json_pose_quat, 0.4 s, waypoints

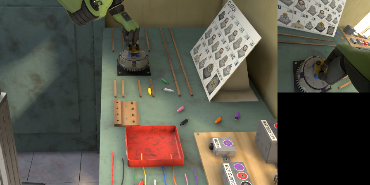R 384 -501 108, 2 1 -100, -55 -84 -2, 0, tips 16 36 124, 17 56 124, 6 44 68, -10 40 60. Base. Camera -1140 -619 814, 85 4 -53, 7 -100 3
{"arm": {"position": [0.384, -0.501, 0.108], "rotation": [0.007, -0.959, 0.285, -0.009], "gripper": 0.000, "thumb": [0.016, 0.036, 0.124], "index": [0.017, 0.056, 0.124], "middle": [0.006, 0.044, 0.068], "ring": [-0.010, 0.040, 0.060]}, "base": [0.000, 0.000, 0.000]}

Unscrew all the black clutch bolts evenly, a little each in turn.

{"arm": {"position": [0.385, -0.501, 0.108], "rotation": [-0.014, -0.994, -0.103, 0.028], "thumb": [0.017, 0.046, 0.121], "index": [0.018, 0.048, 0.122], "middle": [0.006, 0.044, 0.063], "ring": [-0.010, 0.041, 0.057]}}
